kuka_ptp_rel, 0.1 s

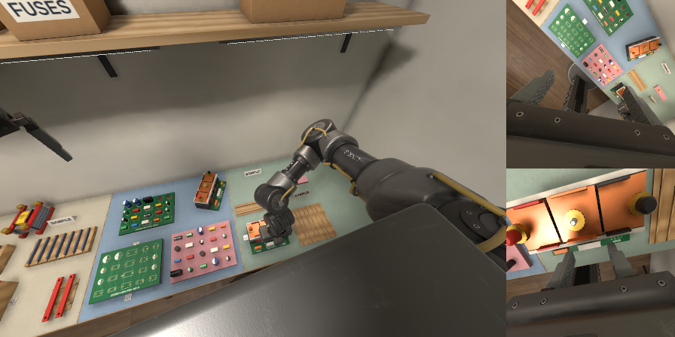R joints 69 18 -123 124 -67 -38 18, 278 -168 82, 0 0 -100, -9 -100 0, 53. L joints 152 36 -129 120 -70 42 -166, 421 290 558, 0 0 -100, 50 -87 0, 110. Torso joints 926. Base. Head -20 52. Camera 121 -26 795, 58 -21 -79, -34 -94 0

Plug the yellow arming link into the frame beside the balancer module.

R: PTP_REL {A1 2.80, A2 2.50, A3 1.15, A4 1.60, A5 -0.28, A6 2.49, A7 -0.85}
R: GRIP(27.8)
L: PTP_REL {A1 -0.03, A2 -0.10, A3 0.06, A4 -0.02, A5 0.03, A6 0.03, A7 0.09}
